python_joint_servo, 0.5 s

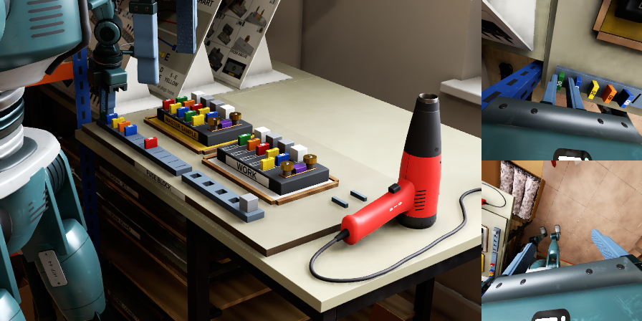R joints -20 134 32 103 -49 86 -149, 405 -299 1249, 0 0 -100, 0 -100 0, 110. L joints 58 123 -140 102 82 -16 32, -84 578 832, -12 8 -99, 77 -62 -14, 18. Torso joints 483. Base. Camera 701 -1093 1491, -24 89 -40, 96 26 1
right.servo_j([-0.341, 2.343, 0.567, 1.790, -0.849, 1.505, -2.592])
right.gripper.move(0.110)
left.servo_j([1.009, 2.151, -2.448, 1.787, 1.439, -0.273, 0.555])
left.gripper.move(0.018)
torso.move(0.483)
base.move(0.000, 0.000, 0.000)

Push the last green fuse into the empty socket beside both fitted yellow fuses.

left.servo_j([1.015, 2.143, -2.454, 1.784, 1.410, -0.280, 0.589])
left.gripper.move(0.000)
